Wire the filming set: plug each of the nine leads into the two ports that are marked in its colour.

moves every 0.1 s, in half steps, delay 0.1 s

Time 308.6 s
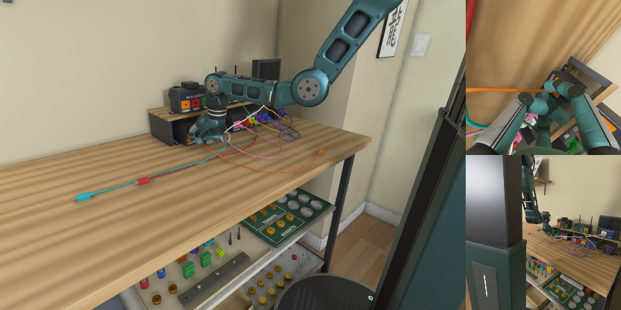C524 R472582464453571553453429553017t500529606i509505651m491505651e551525416

R479492523
R475490527t500500499
R477492525
R475490527
R475490525t500500501
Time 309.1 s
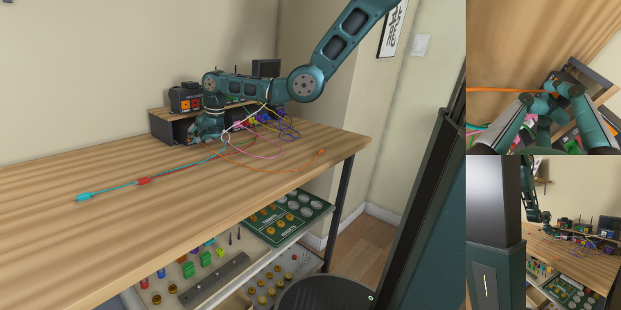C524 R471582466454572551451431554016t500530605i509505651m492505651e548523418

R485492515t500500502
R494494506
R496494504
hold
hold
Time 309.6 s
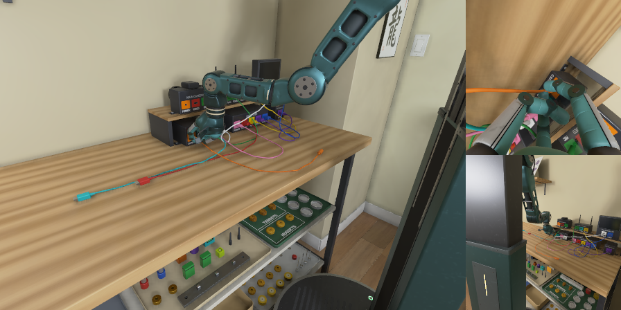C524 R471582465453571552452430553016t500529607i509505651m492505651e550525417

hold
Rt500500499i499500498m501499497
Ri510505499m490505499
hold
Ri510506498m490506498
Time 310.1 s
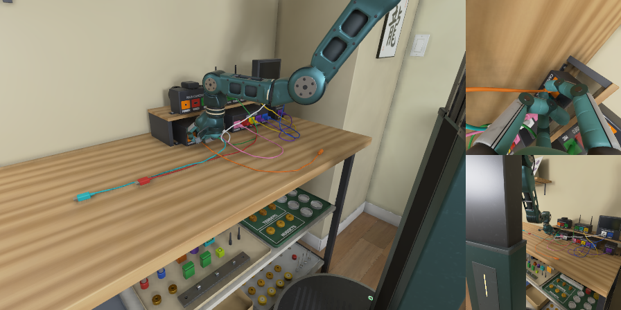C524 R470581466453571553453429553022t500530606i513507650m488507649e549524417

Rt500500501i507504501m492504501
Ri501501502m498501502
Ri498499503m502499503
hold
hold
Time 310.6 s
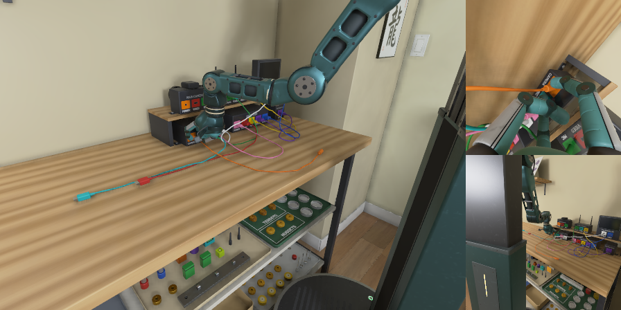C524 R470581466453571553453429553033t500530606i519511652m481511652e549524418

hold
hold
R521490475m501500501
R543478450
R566466424
R573458412500496500500
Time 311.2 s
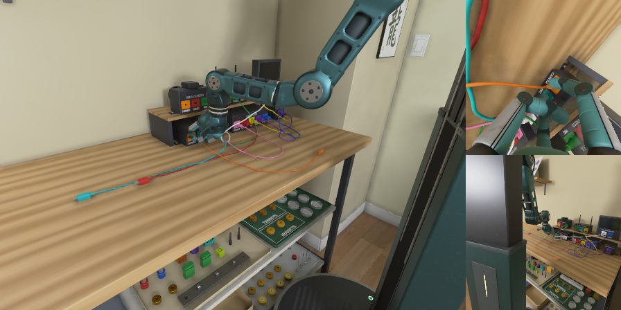C524 R475579461453571553453429553030t500530607i518510652m483510653e554527414

R560460417498480500500
R532466430496462502500
R503478450494446504500
R486488465494436504500
R482492471494432506500
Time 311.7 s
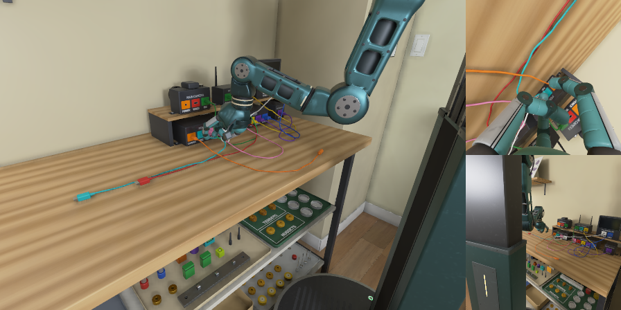C524 R486570441440571537442430541030t500530606i518510652m483510653e571533406

R484492471496432508500
R491490472499432512500
R497490474499432514500
R503488478499432514500
R507486480501434516500
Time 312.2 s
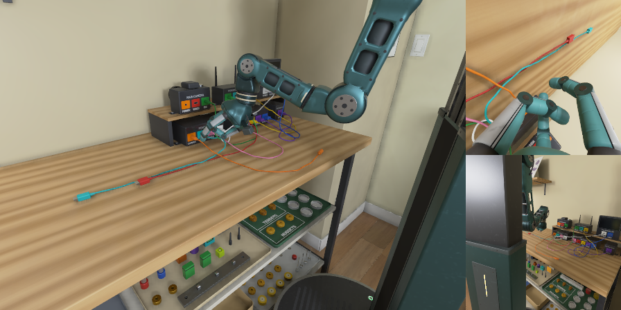C524 R483567433425565492434425504030t500530607i518510652m483510653e571533408

R511488485503440518500
R515490489505448516500
R514492491505460512500
R510494493503474510500
R506496498502486506500
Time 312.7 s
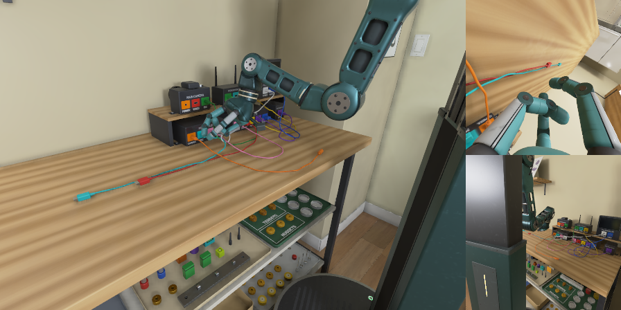C524 R486564428430556456452417472030t500529607i518510652m483510653e570533412

R504498500500494502500
R502500500500498500500
hold
hold
hold
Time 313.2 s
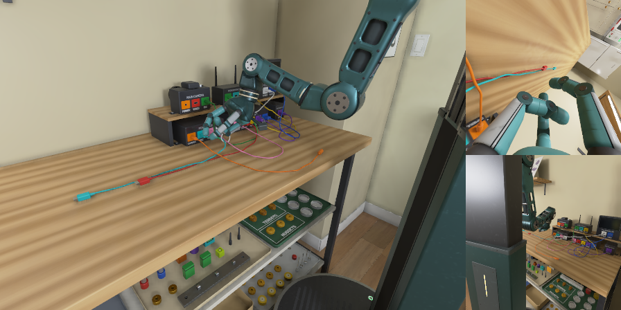C524 R487563427431554451456416468030t500530607i518510652m483510653e571533412

hold
B499500505
B497500513
B494500524
R500498498 B492500533
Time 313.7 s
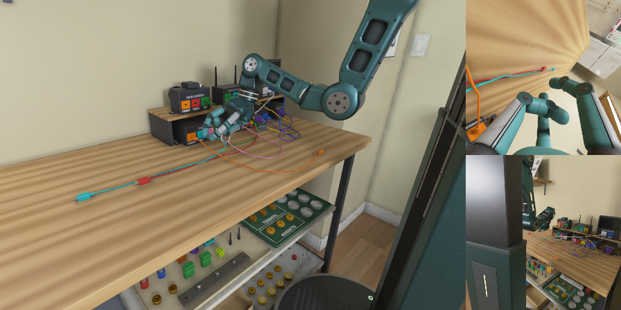C524 R487563426432554450456416468030t500530606i518510652m483510653e571533411

B490500542
B489499550
R500500498 B487499558
B485499564
B483499570
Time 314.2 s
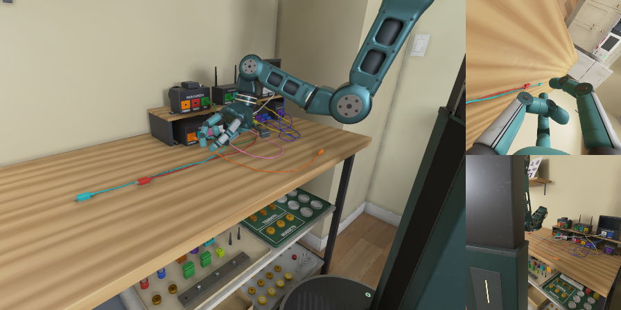C524 R488563404441554440462416461030t500530607i518510652m483510653e573533404

B482499575
B481499578
R500500500500498500500 B481498581
R500500500 B481498583
B481498583
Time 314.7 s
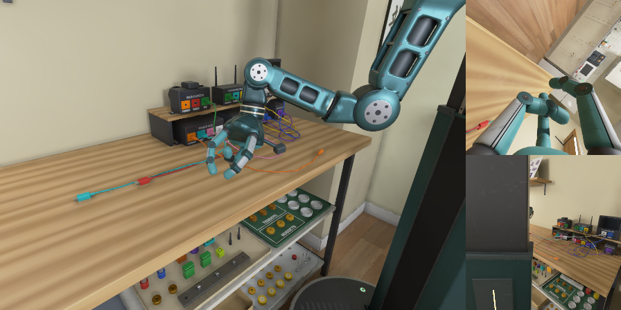C524 R498563368460554426474416452030t500530607i518510652m483510653e580533391

B480498581
B481498579
B482498576
B483499572
B484499567
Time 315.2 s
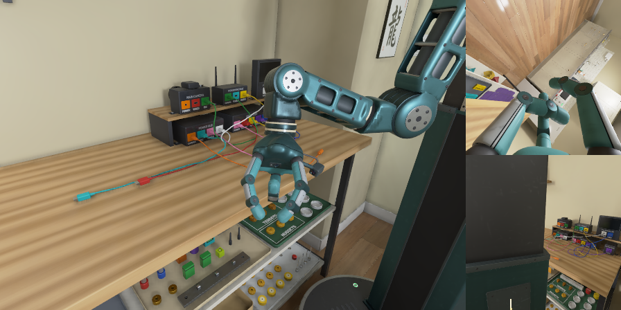C524 R520563334484554418490416446030t500530606i518510652m483510653e591533381

B486499561
B487499555
B489499547
R498500502 B491499538
B494499529
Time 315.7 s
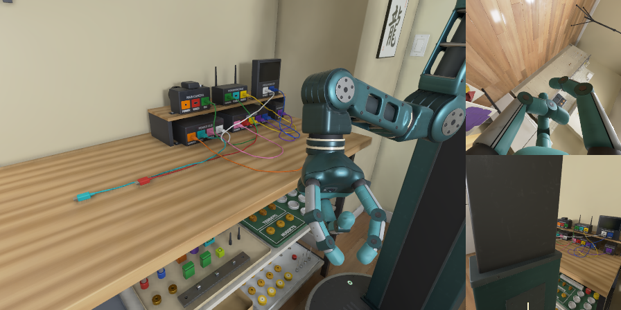C524 R542563315503554416502416446030t500530607i518510652m483510653e601533376

B495499520
R498500500500502500500 B498499511
R498500500 B503499503
B512499500
B524499501
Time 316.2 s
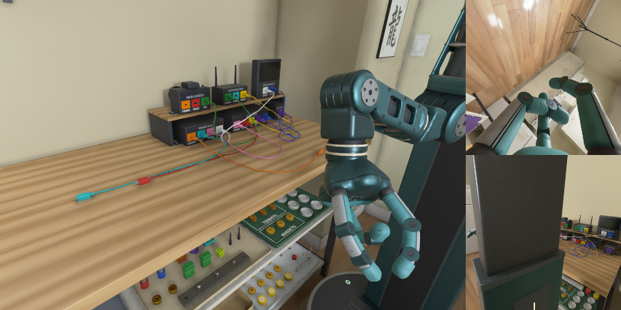C524 R548563310507554416505416446030t500529607i518510652m483510653e603533375

B536500503
B547500505
B555500504
B561500503
B565500503
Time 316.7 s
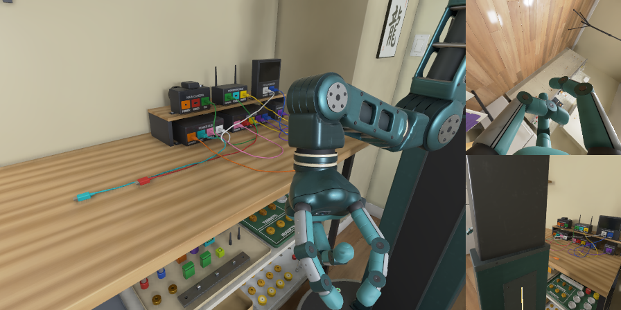C524 R531563299506554416505416446030t500530607i518510652m483510653e586533364

B566500503
B565501503
B562501503
B557501501
B548501499
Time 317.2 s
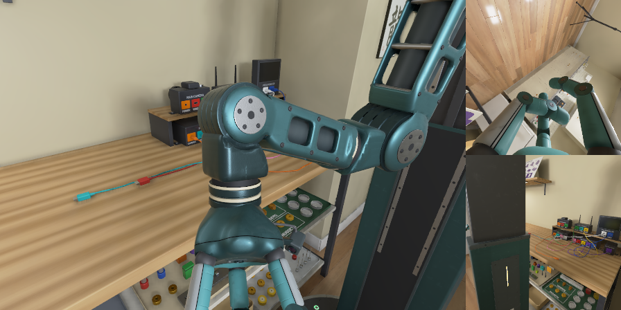C524 R502563279507554416505416446030t500530607i518510652m483510653e558533344

B538501499
B527501499
B516500499
B505500497
B501500491
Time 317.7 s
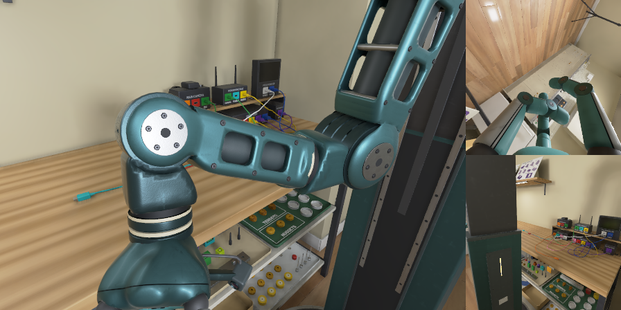C524 R487564269507555417505416446030t500530607i518510652m483510653e543533334

B501500481
R500500502 B503500470
R496502500 B505500461
B506500453
B507500446
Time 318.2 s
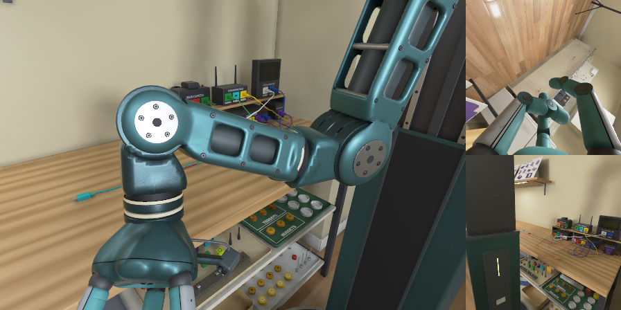C524 R480563276501554416501416446030t500530607i518510652m483510653e540533336

R500500502 B507500439
B508500432
B509500426
R498500502 B510500422
B510500420
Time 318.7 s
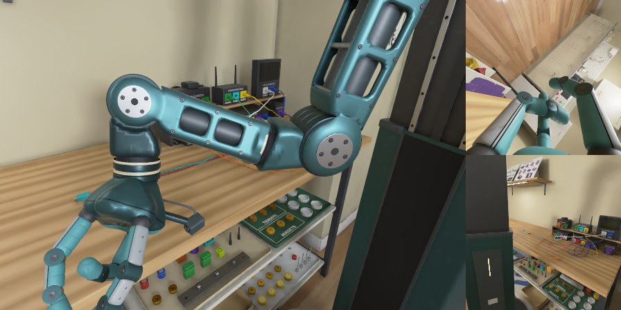C524 R461563299481554418488416447030t500530606i518510652m483510653e534533343

B510500418
B510500417
B510500416
B510499418
B509500421
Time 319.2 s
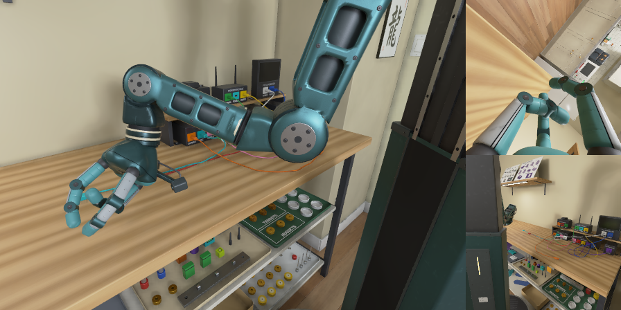C524 R445563334458554427473416453030t500530607i518510652m483510653e528533354

B509500426
B508500432
B508500437
B507500445
R500500498 B506500453
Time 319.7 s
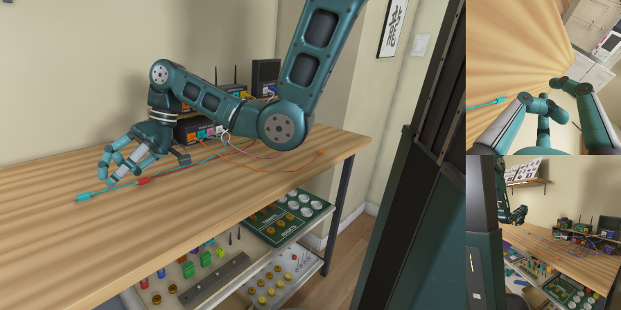C524 R441563367440554441461416462030t500529607i518510652m483510653e526533365

B505500462
B504500472
R500498498 B502500482
B501500492
hold
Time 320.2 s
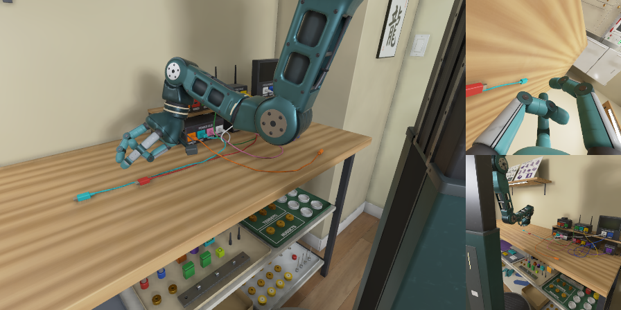C524 R442563384433554449457416467030t500530607i518510652m483510653e526533371

R500500498
hold
hold
hold
hold
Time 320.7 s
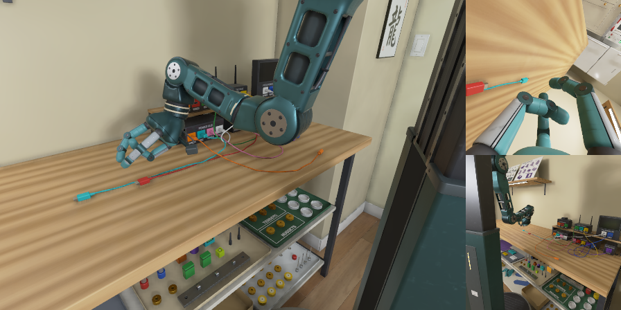C524 R442563384433554450457416467030t500530606i518510652m483510653e526533371

hold
Ri503502501m497502500
hold
Ri502501500
hold
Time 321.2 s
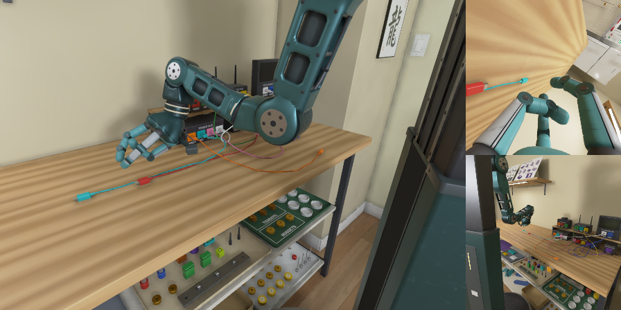C524 R442563383433554449457416467034t500530607i520512653m480511653e526533371

hold
hold
hold
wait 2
R470508510504500494500
R439516521507500488500
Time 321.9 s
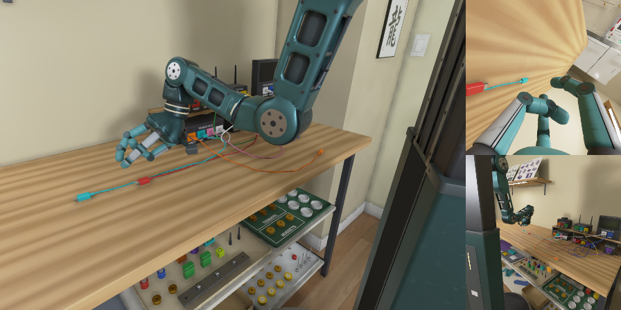C524 R442563383433554449457416467034t500530607i520511652m480512653e526533371

R409518527511500483500
R397520526513500481500
R407516515513500483500
R430512506511500487500
R462506502508500494500
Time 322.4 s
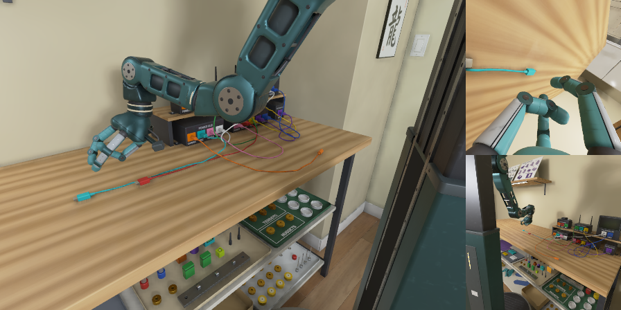C524 R420568389442567455446426460034t500530607i520511652m480512653e504523379

R488500501504500498500
hold
hold
R502502500
R500512500e500510500
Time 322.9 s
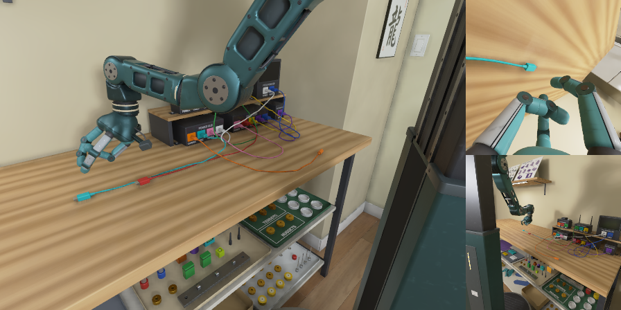C524 R415569389444571457444429457034t500530606i520511652m480512653e498520379

R500528500e500526500
R500540500e500538500
R500546500e500542500
R500542500e500542500
R500528500e500536500
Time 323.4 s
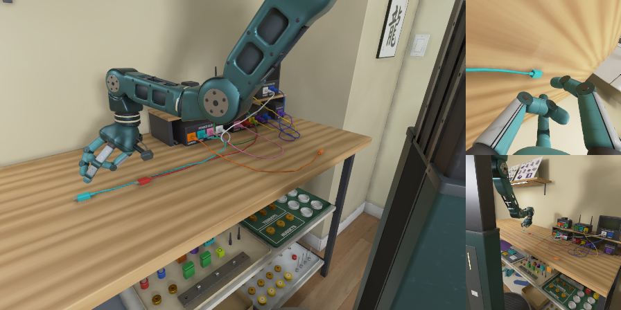C524 R415577389444571457444429457034t500530607i520511652m480512653e498526379

Re498520500
hold
hold
hold
R500502500
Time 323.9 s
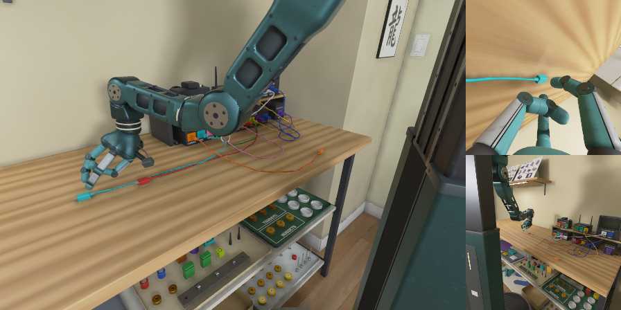C524 R415580389444571457444429457034t500530607i520511652m480512653e498531379

R498506500
R494516498
R490524499
R490530499
R492528498
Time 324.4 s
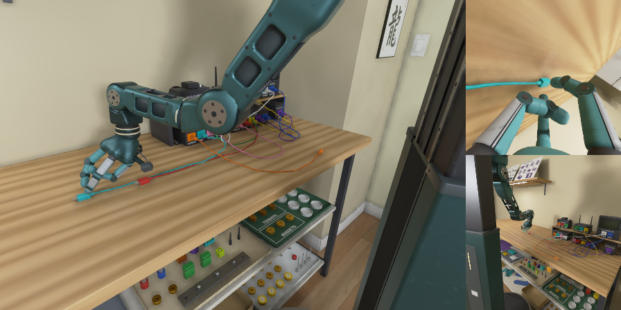C524 R414584389444571457444429457034t500530607i520511652m480512653e497531380

R496520500
R500512500
R502506500
hold
hold
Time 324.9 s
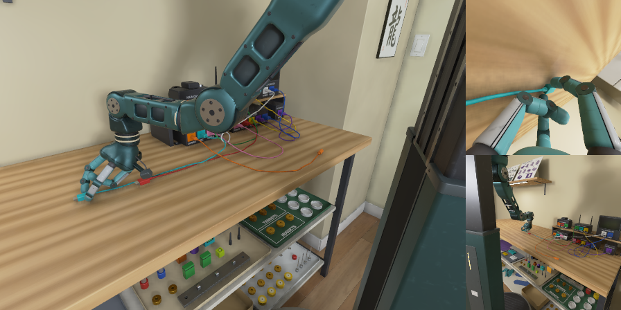C524 R413588389444571457444429457034t500530607i520511652m480512653e496530380

hold
Ri490494501m510494501
Ri483490494m517490493
Ri482489491m520489489
R500504500500500498500i480489488m520488488
R500504500i480489488m520489488
